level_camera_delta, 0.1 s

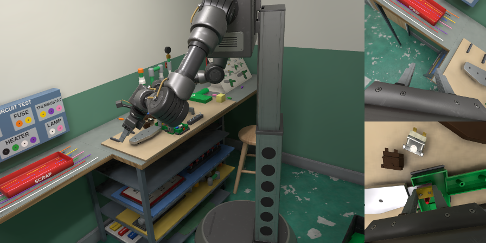R -174 753 1667, 0 100 1, 62 0 79, 35. L -298 610 1242, -56 82 15, 26 0 97, 50. Base. Camera 797, -3 41 91, 100 8 0

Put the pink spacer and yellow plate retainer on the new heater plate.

R501514501499500499465 L499501501500500500500
